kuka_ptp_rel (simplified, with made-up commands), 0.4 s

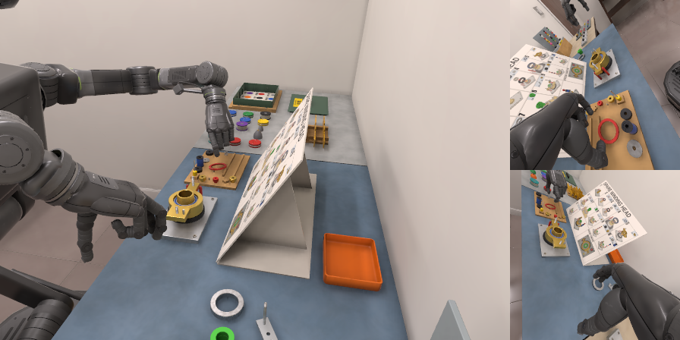R joints 116 80 -86 121 98 -70 9, 430 -288 162, 0 0 -100, 82 57 0, 87, tips 15 -4 124, 24 98 126, 6 98 126, -10 40 66, -21 39 60. L joints 82 53 -63 92 105 -74 -48, 529 215 65, 8 0 -100, -15 99 -2, 34, tips 16 -13 113, 15 -80 113, 7 -44 74, -10 -40 66, -22 -39 60. Torso joints 192. Base. Camera 619 -703 533, 2 87 -50, 100 -1 3

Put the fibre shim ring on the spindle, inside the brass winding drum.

L: PTP_REL {A1 -2.79, A2 3.63, A3 -0.92, A4 2.90, A5 -4.01, A6 4.99, A7 12.16}
L: GRIP(12.7)
L: SET_thumb({thumb_x 1.7, thumb_y -12.6, thumb_z -0.8})
L: SET_index({index_x 1.2, index_y 11.5, index_z -0.7})
